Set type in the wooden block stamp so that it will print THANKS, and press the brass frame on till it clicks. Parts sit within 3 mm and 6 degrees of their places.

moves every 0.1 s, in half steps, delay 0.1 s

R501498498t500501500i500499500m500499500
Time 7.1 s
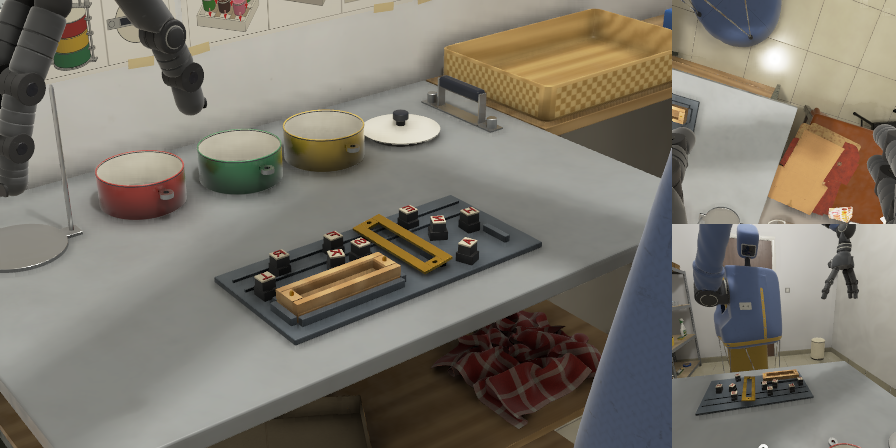C527 R453578446500600500436500424152t500408677i515590678m485590678e531474525

R506502505500496500500t500509500i500491500m500491500
R508510514499492498500t500512500i500488500m500488500
R515520529501486496500t500511500i500489500m500489500
R521530542500480494500t500508499i500490499m500490499
R527536550500476494500t500506500i500489500m500489500
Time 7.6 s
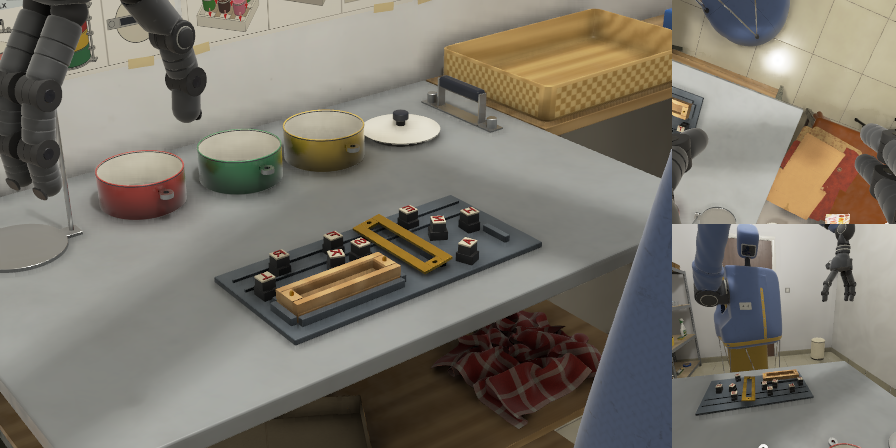C527 R455582451502600500442502419134t500421677i515577679m485577679e532475528

R529540556500472494500t500506500i500489500m500489500e512508540
R529540556500472492500t500506500i500489500m500489500e513506536
R529540556500472492500t500507500i500489500m500489500e513508536
R529540556500472492500t500508500i500489500m500489500e511510536
R529542556500472492500t500508500i500489500m500489500e510510535
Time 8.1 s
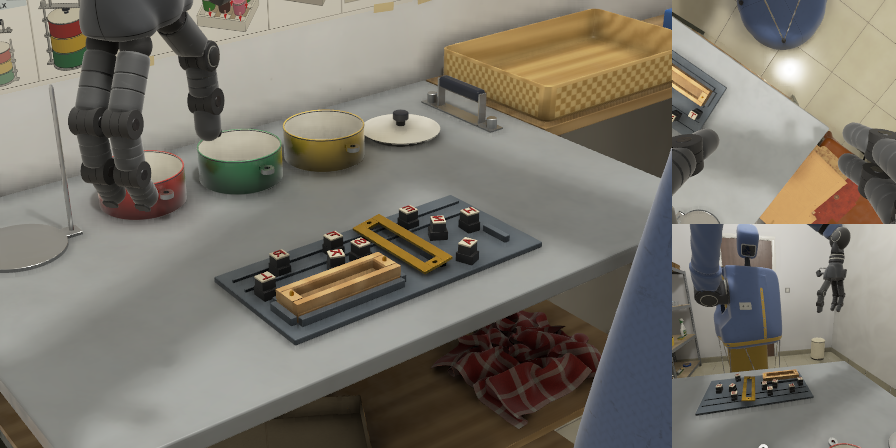C527 R463593466509600501465504406107t500431677i515560678m485560678e535477538

R527542557498472492500t500509500i500488500m500489500e510512533
R529542556497472490500t500509500i500488500m500488500e510512533
R529540556498472492500t500509500i500488500m500488500e509512531
R529540556498472492500t500509500i500488500m500488500e508510529
R527540557498472492500t500509500i500488500m500488500e508510527
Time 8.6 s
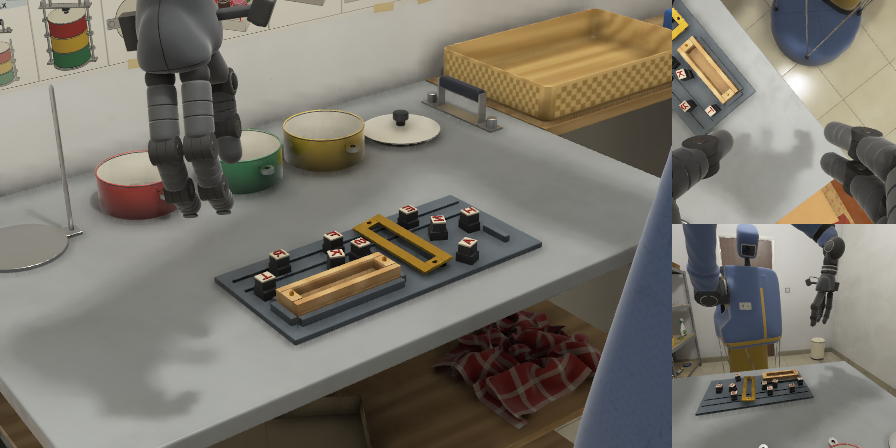C527 R471605482516599501491503400077t500444677i515543678m485544678e538480548

R527540557497472490500t500511500i500488500m500488500e507512525
R528542554495472491500t500511500i500487500m500487500e507512523
R527540555496474493500t500512500i500487500m500487500
R527540557496474493500t500512500i500494500m500494500
R529542556495472491500t500513500i500494500m500494500
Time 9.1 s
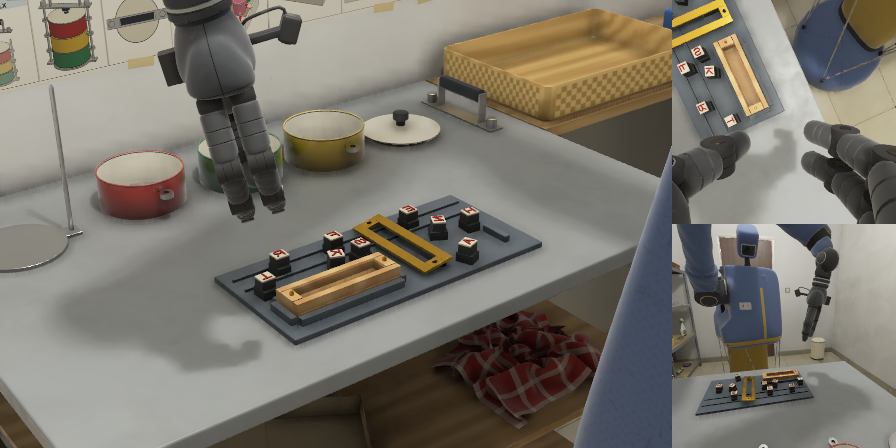C527 R478616498523597502516498401043t500460677i515525678m485525678e541482555

R529542556495472491500t500513500
R527540557496472493500t500502499i500498499m500498499e505510515
R527540557494472493500t500508498i500493498m500492498e504510513
R529540556493474492500t500505500i500499500m500499500
R529540556493474492500t500509498i500495499m500495499
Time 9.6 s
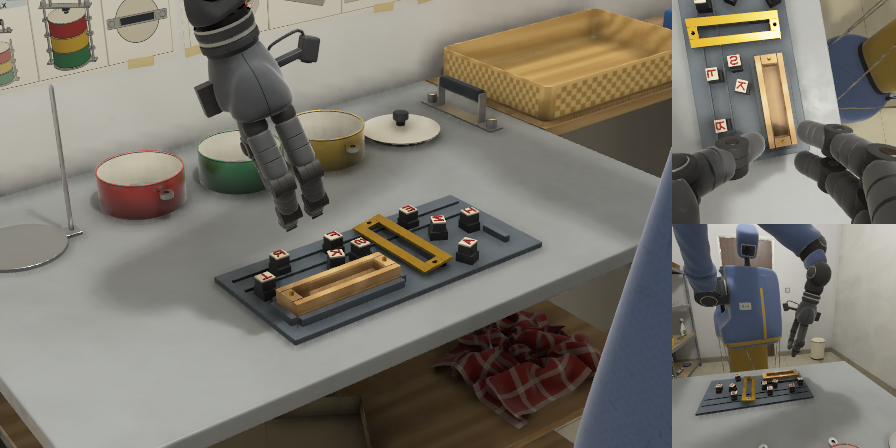C527 R485628514530596503541490409023t500473676i515519677m485519677e543485561

R529540556493472492500t500516494i500490496m500490496
R527540555493474492500t500502500i500500499m500500499
R525538551493476492500t500496502i500505501m500505501e494514508
R521532544494480493500t500492504i500508503m500508503e494520514
R515526531497484497500e495534531
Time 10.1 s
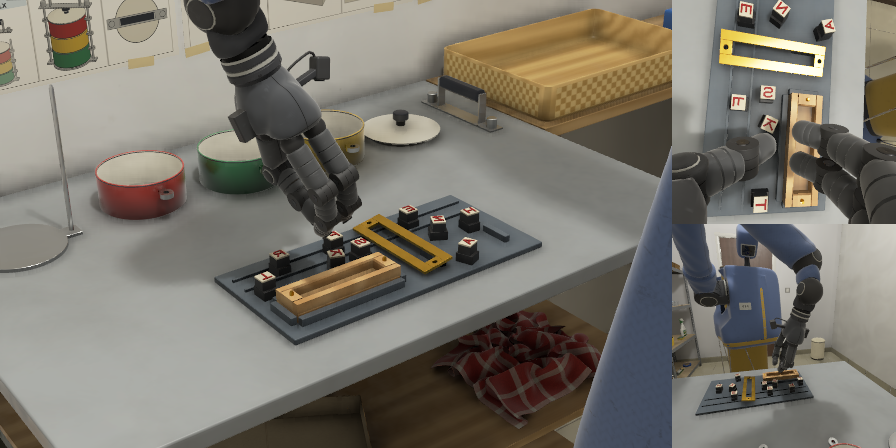C527 R493639529537593503559479422015t500480676i515518677m485518677e543490565

R509522518499490498500e495538533
R506518505
R501508498
hold
R501498496500500500500
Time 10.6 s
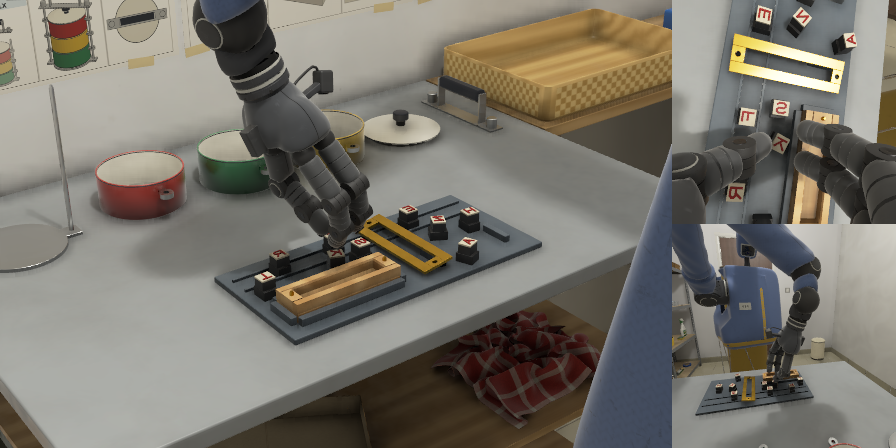C527 R494643533538593504564478426020t500478677i515520678m485520678e542496571

hold
hold
hold
hold
R498496494
hold
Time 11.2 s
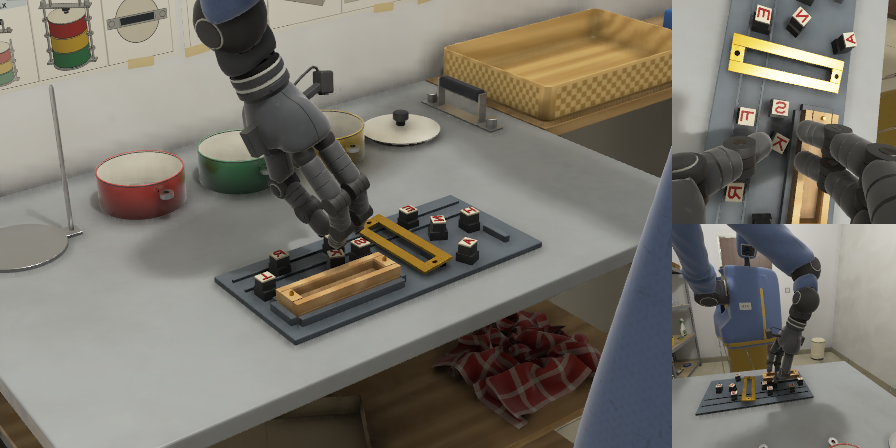C527 R495644533538593504564477426020t500478677i515520678m485520678e542496571

R501496496
hold
hold
R504506499
R508516500
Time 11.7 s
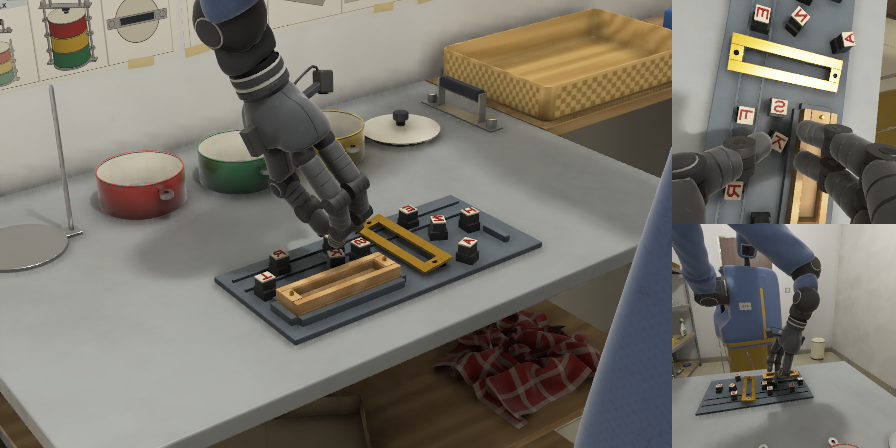C527 R495643533538593504564478426020t500478677i515520678m485520678e542496571

R506524500
R502526499
R499524498
R501518496
R501512496m500503501
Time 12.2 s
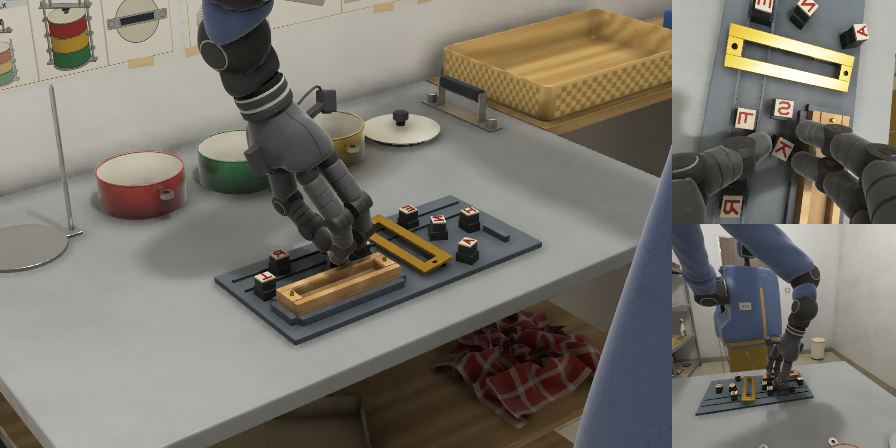C527 R495650533538593504564477426019t500478677i515520678m485518677e540500572

Rm500505502
R503502497m500507503
Rm500508503
Rt500504500i500496500m500502503
R503502497t500505500i500495500m500500502
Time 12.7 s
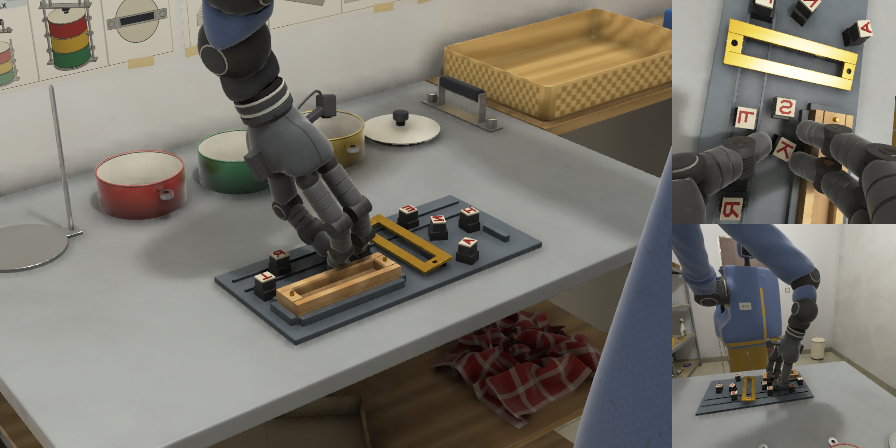C527 R495651533538593504563477426018t500478677i515520678m485516676e540501573

Rt500505500i500495500m500499502
Rt500502500i500495500m500503501
Rt500502499i500499500m500501501
Rt500505498i500498499m500499500
R503496497t500508497i500497498m500497499
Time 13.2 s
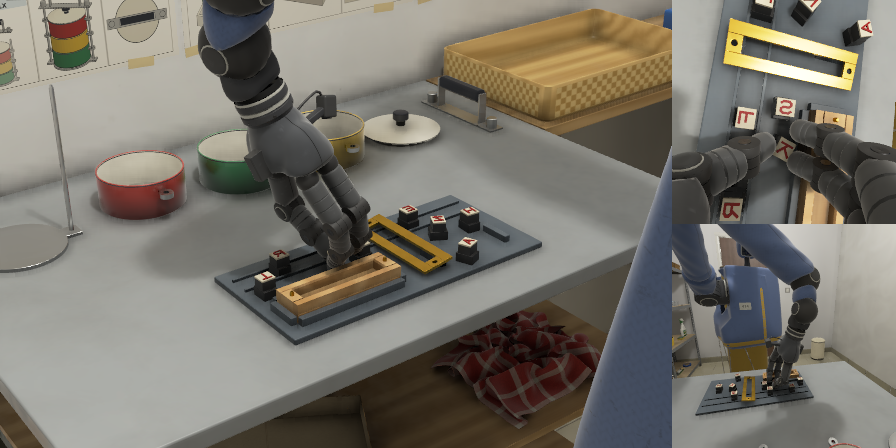C527 R495651533538593504563477426010t500481677i515515678m485514677e540501573

R501476498
R501456498i500497499m500495499e513470486
R501446498t500503499i500499500m500495498
R500450494502498499500t500501500i500502501m500496499
R496468480500490500500
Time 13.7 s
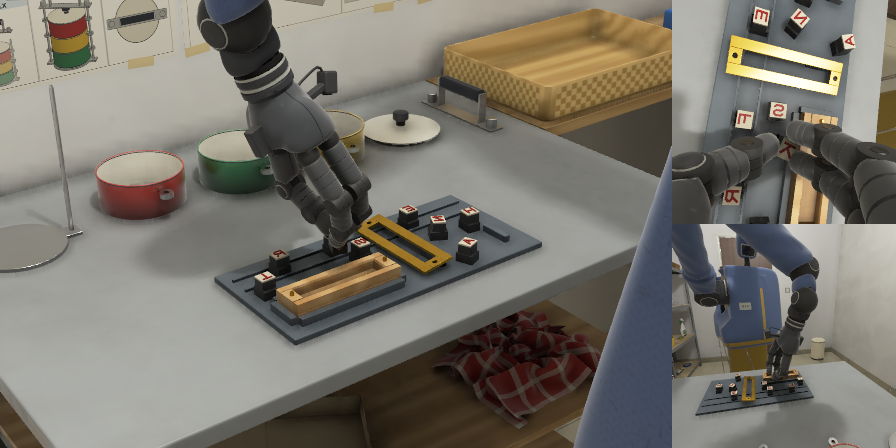C527 R496642533537593504564478426006t500484676i515511676m485515678e543495571

R492488459498478499500t500501500
R488498431498462499500i500501500m500495498
R485500413498450499500
R487502420498456499500t500503499i500499500m500495498e448486424
R492506444499470498500t500504499e461494445
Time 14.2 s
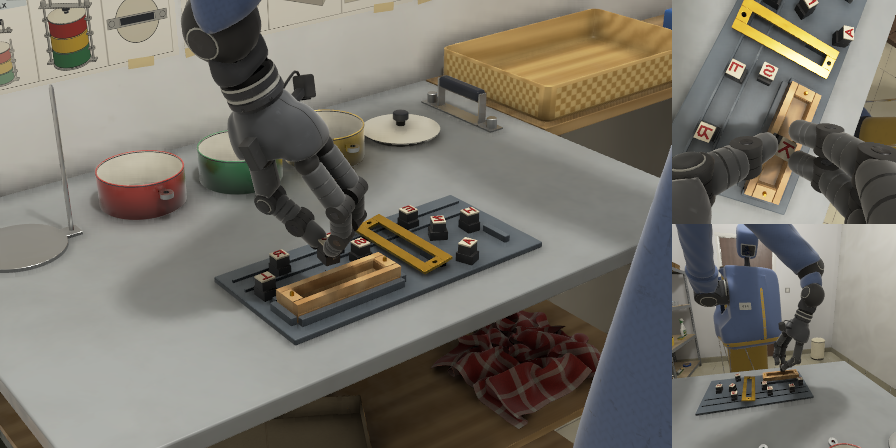C527 R493640518535592514583476449008t500483677i515513677m485515678e536491559

R496512472499484498500t500505498i500498499m500494498e474508476
R500516492t500502499i500499500m500495499e487514498
R500510500
Ri500501500
hold
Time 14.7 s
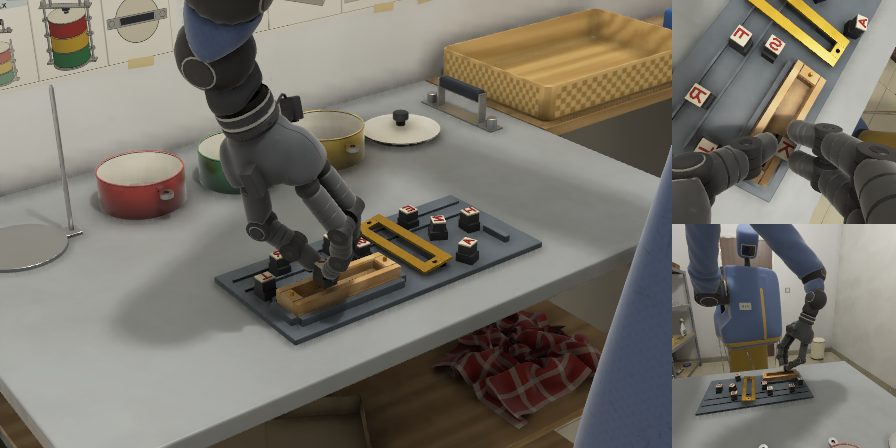C527 R492643514535592517587475458008t500483677i515512677m485514678e530491551

hold
R493500506492504494500
R487500512485508490500
R489502512t500503499
R497504503497502497500
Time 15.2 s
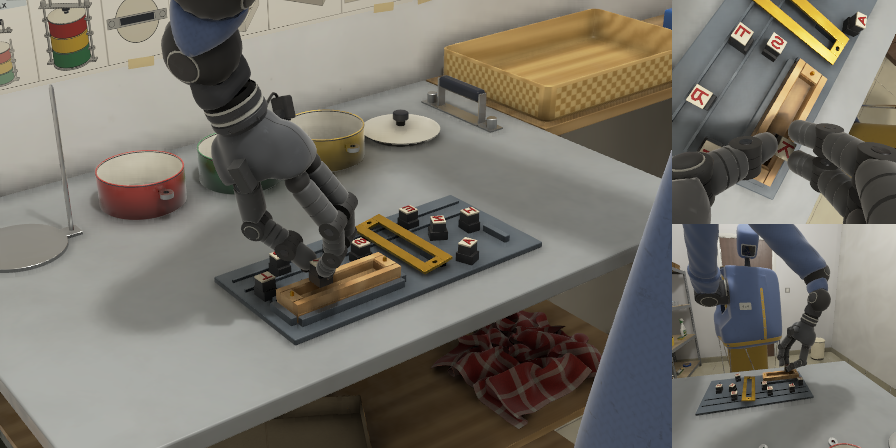C527 R490643515539591509584468457008t500483677i515513677m485514678e530493555

R501508496
R500512494
R501516496
R501516498
R501510498
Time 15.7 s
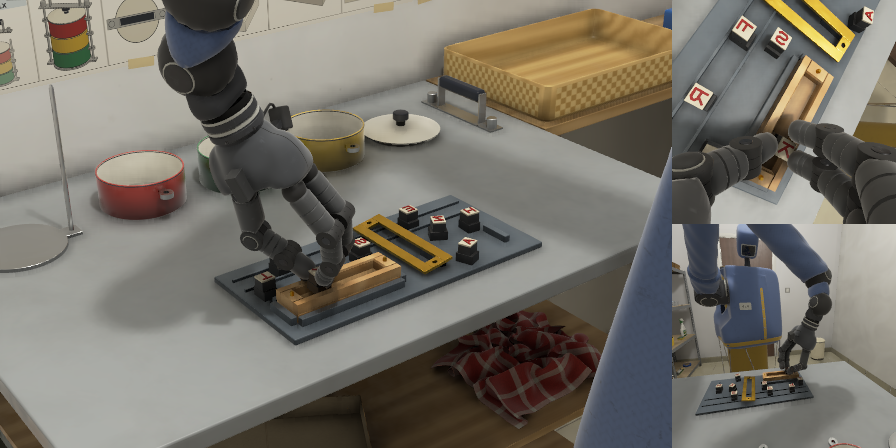C527 R490647515540591509584467457007t500484676i515513677m485515678e529496556

Ri500499500m500493497
Ri500498500m500491496
Rt500501500m500490496
R501500498t500502500i500497500m500489496
R501488498i500498499
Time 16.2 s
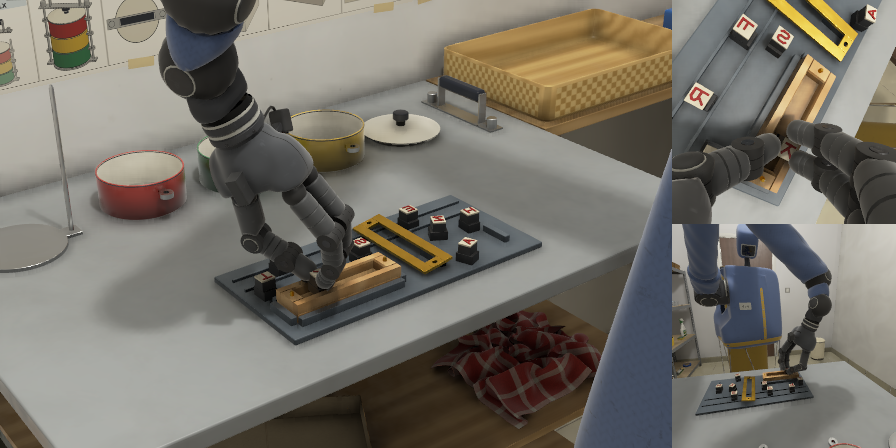C527 R490647515540591509584467457005t500485675i515511677m485516678e528497556

R501474498m500489495
R501464498m500491496
R501464498498502499500t500502499i500503501m500495498e511480495
R496488501489502491500m500497499
R493510504481502485500
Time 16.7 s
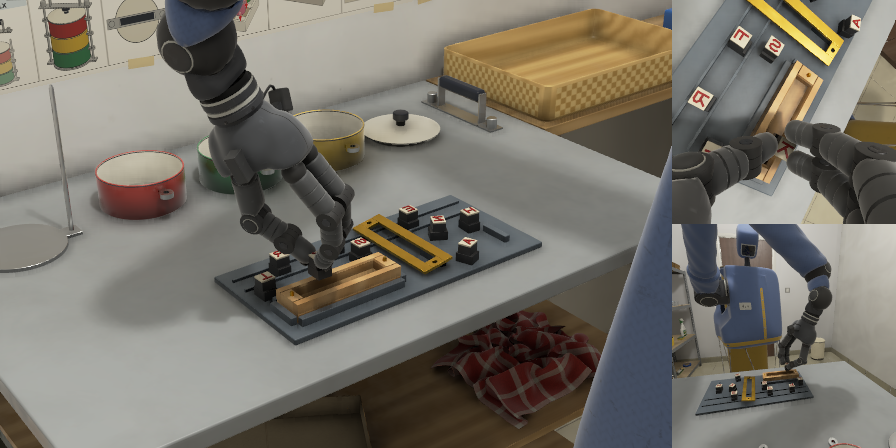C527 R490641515541591508583466457007t500482677i515511676m485514677e531493555

R495516504486502487500
hold
hold
hold
hold
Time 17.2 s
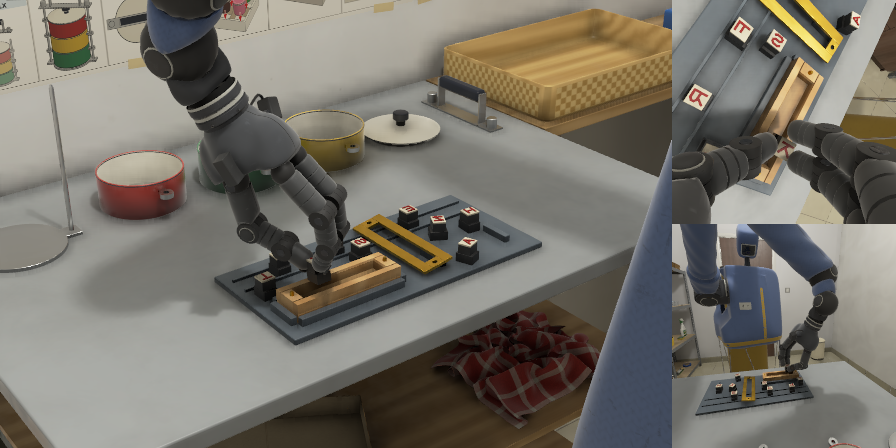C527 R490643516547588500580457459008t500483677i515512677m485514678e529497558

hold
R499500498
R499500498
hold
hold
R503500495509498508500
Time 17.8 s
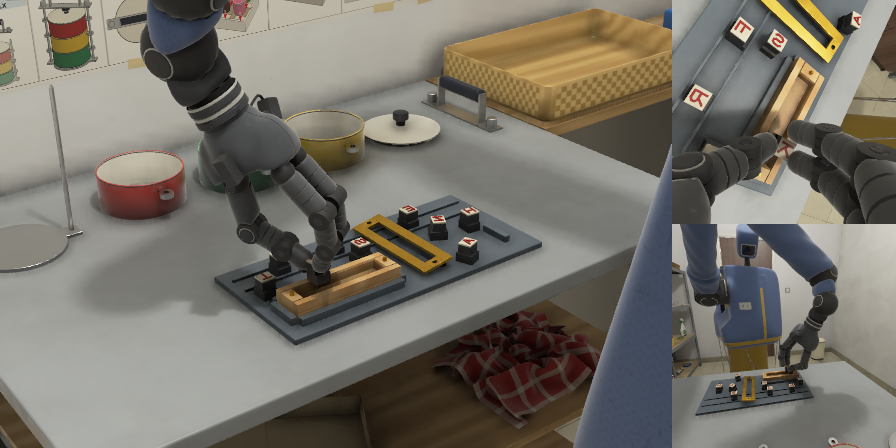C527 R490643516547588500580457459008t500483677i515512677m485514678e529497558

R506502492519494513500
R506506492515494510500
R500512494
R499518498
R500518500
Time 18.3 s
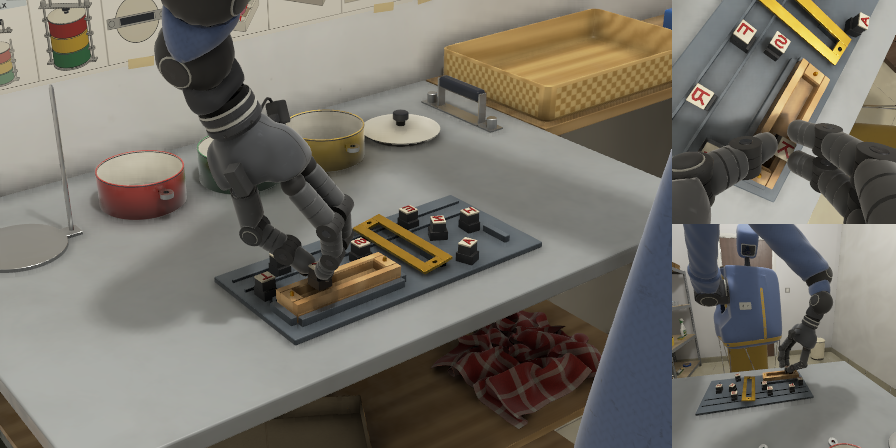C527 R490645515541591509584466458008t500483677i515512677m485514678e528495555

R502510499
Rm500493497
Ri500499500m500492497
Rt500501501m500491497
Rt500503500i500498499m500490496
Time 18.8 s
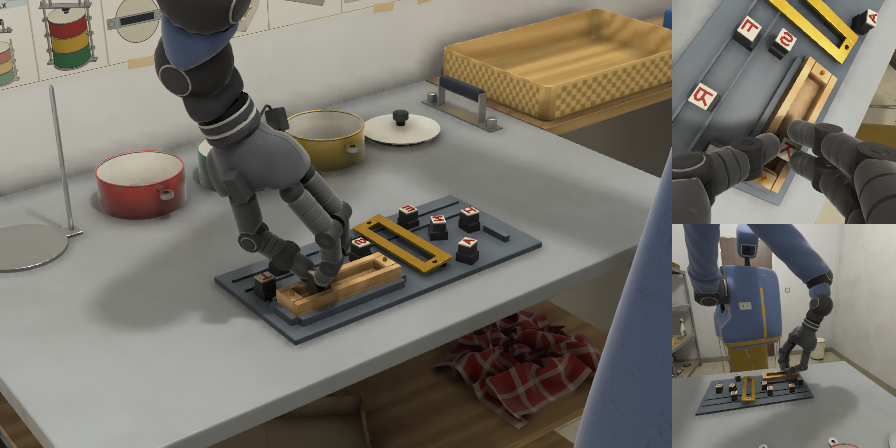C527 R490647516541591509584466458006t500485675i515512677m485515678e528497555

R505510494i500498499
R505512494
Rt500505499m500493498
R503508497
hold
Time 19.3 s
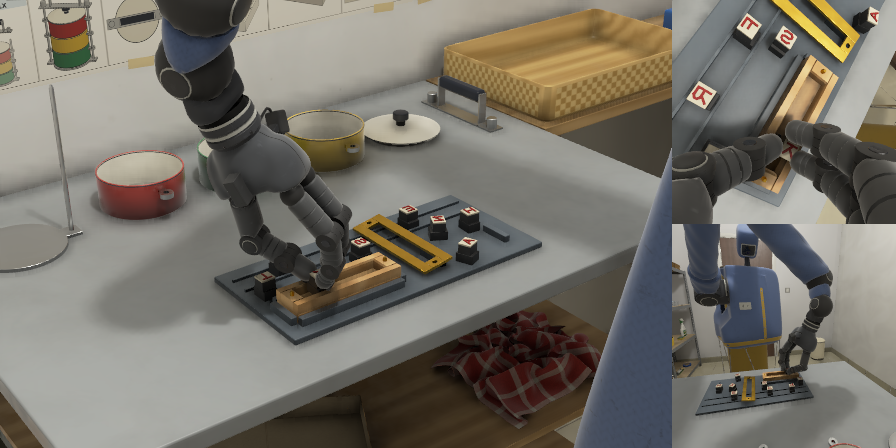C527 R490647515541591509584466458003t500487675i515510676m485517678e527497555

hold
R508508498499510498500t500502500m500493498
R508508498499518498500t500501500m500497499
R506508498499514498500t500499500i500501500m500501500
R506504498t500498500i500503500m500502500
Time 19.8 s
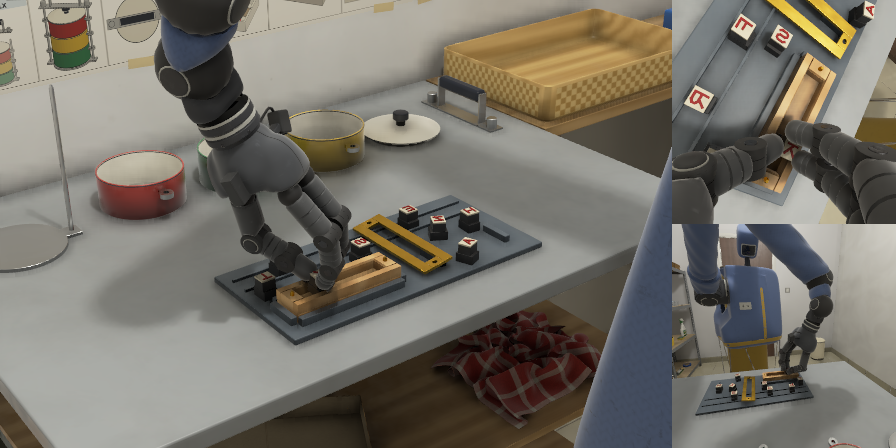C527 R490648515541591507581466453003t500488675i515510676m485518679e528498558

R508486498t500495500i500504500m500503499e506492498
R508470498500502500500t500495501i500504500m500503500e516480499
R507466504501514502500t500496501i500504501m500502500
R511474516501530502500t500496501i500504501m500499500
R515486531500552500500t500496501i500504501
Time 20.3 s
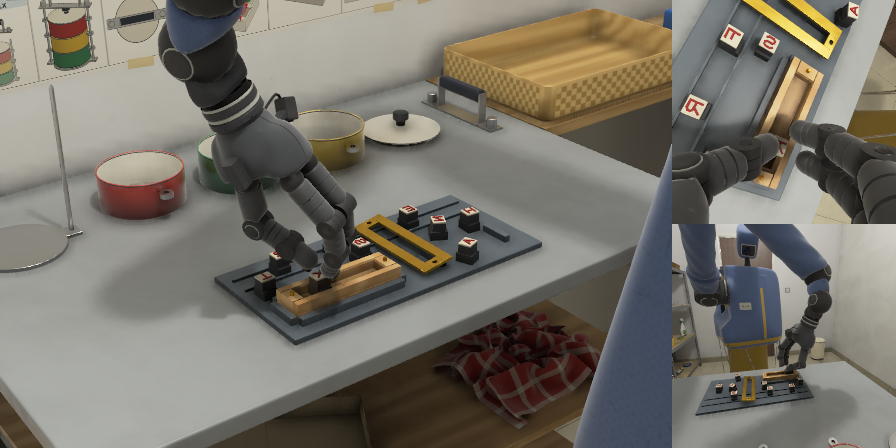C527 R491643516541591504579467448012t500484675i515515676m485522679e532496560

R521494542502570499500i500504501
R527500548501580496500t500498501i500503501e585554617
R531500547502584491500t500498501e592558613
R531498547500586485500e594566606
R529498548499584482500e595570597
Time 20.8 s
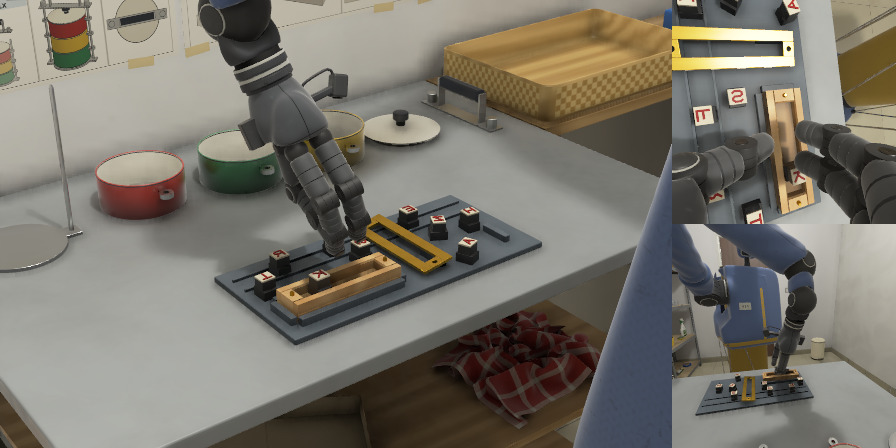C527 R497642527538590480531467411018t500479676i515519678m485521679e552507587

R526500546497580476500e589570584
R525502543496572474500e579566569
R518506534497556476500
R513512521497538482500
R506518507499518490500
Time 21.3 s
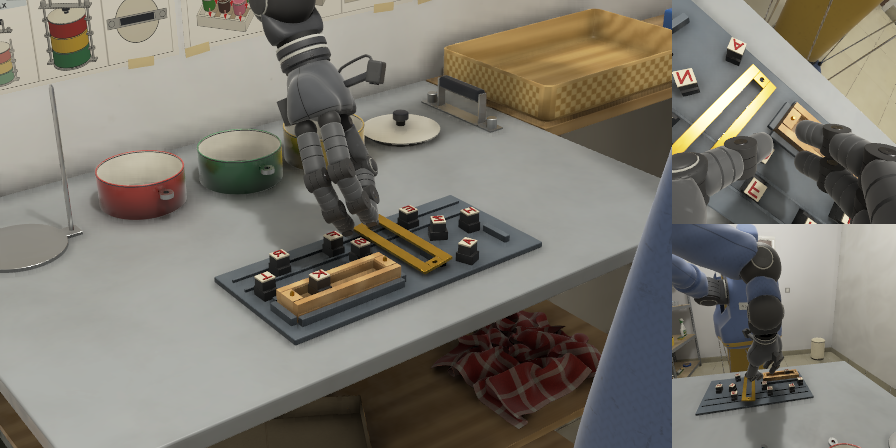C527 R503642538533582454462467414019t500479676i515519678m485521679e574523608

R502520501
R501512496
R501504496500500500500
hold
hold
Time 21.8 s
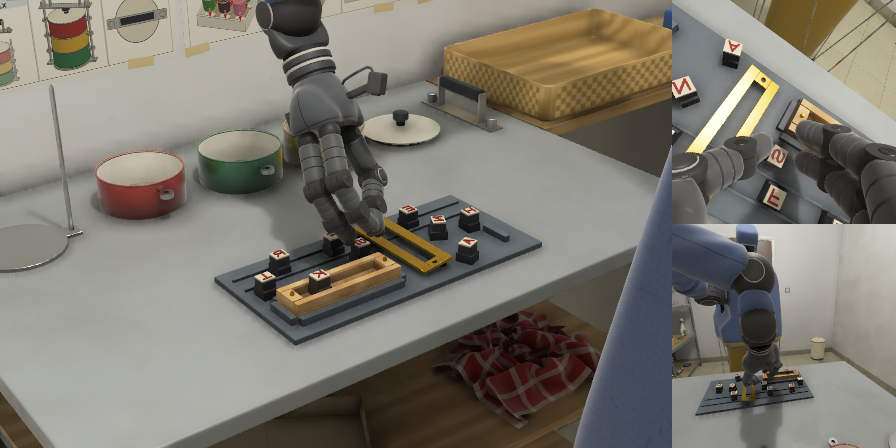C527 R504646539532581450453468418019t500479676i515519678m485521679e576528610

hold
hold
hold
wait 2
R497510497
R494522495501502502500
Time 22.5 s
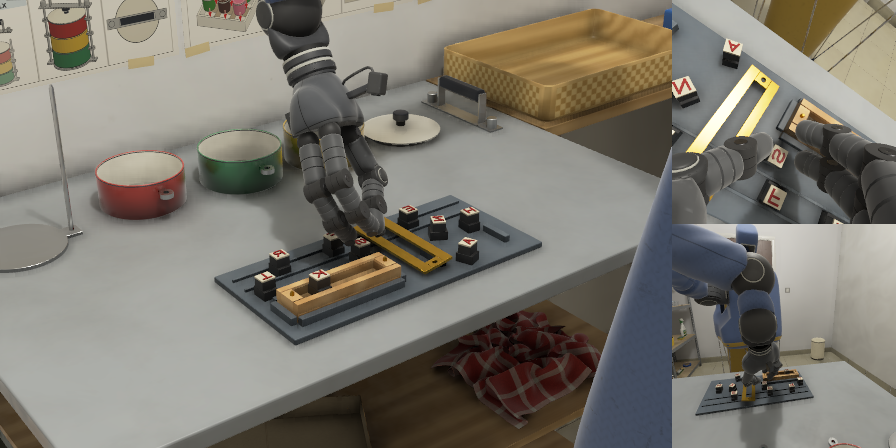C527 R504646539532581450453468418019t500479676i515519678m485521679e576528610

R497526497
R499518498
R501508498
hold
hold
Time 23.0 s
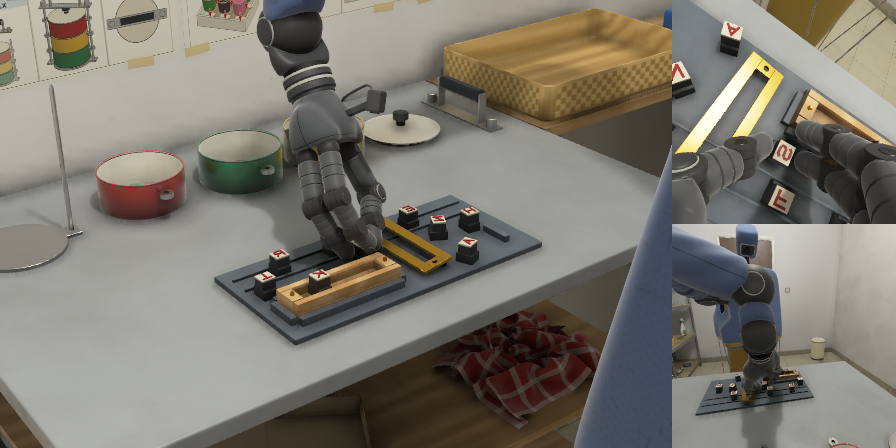C527 R503652539531581450453468418019t500479676i515519678m485521679e575532611

R499498496
Rt500502500i500498500m500496499
R501496498t500505500i500496500m500494499
R501494498
Rt500505500i500496500m500495500
Rt500501500i500501500m500501500
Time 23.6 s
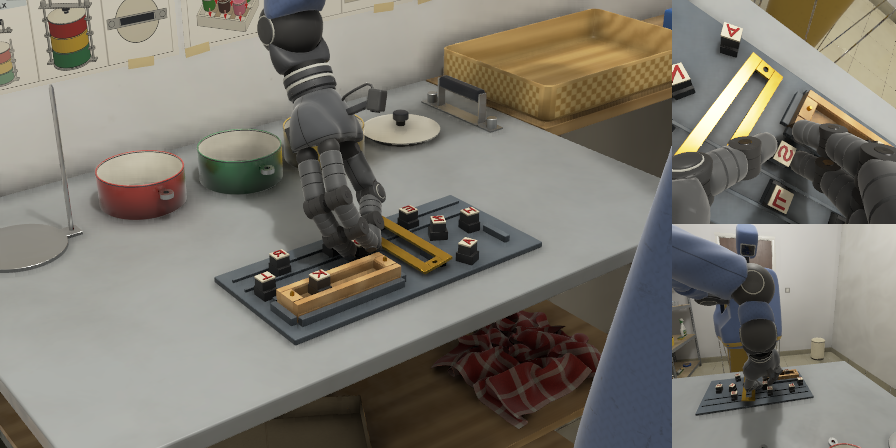C527 R503651539531581450453468418011t500483677i515516678m485516678e575532611

R499496498t500503499i500499500m500498499
R499494498t500505498i500497499m500496498
R501478498t500506497i500495498m500494498e503484495
R501458498m500494498
R501446498t500506498i500497499m500492498
